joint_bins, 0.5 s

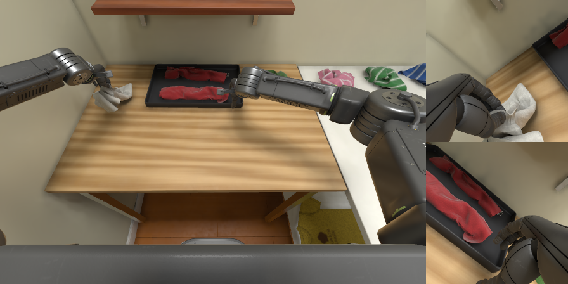R joints 75 29 -92 87 37 -59 75, 631 -74 946, 10 8 -99, 100 0 10, 54, tips 12 6 105, 18 73 105, 3 72 105, -11 73 102, -24 75 92. L joints 89 57 -105 81 53 -44 59, 652 383 987, 13 4 -99, -96 -24 -13, 0, tips 14 -40 101, 17 -48 105, 4 -47 104, -10 -44 102, -23 -45 92. Torso joints 779. Base. Head 0 57. Camera 125 1 1436, 54 0 -84, 0 -100 0

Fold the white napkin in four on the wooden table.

128 126 128 123 130 130 126 173 128 128 128 128 128 128 128 128 128 128 128 128 128 128 128 127 125 128 123 130 129 126 0 128 128 128 128 128 128 128 128 128 128 128 128 128 128 128 128 29 128 129 128 128
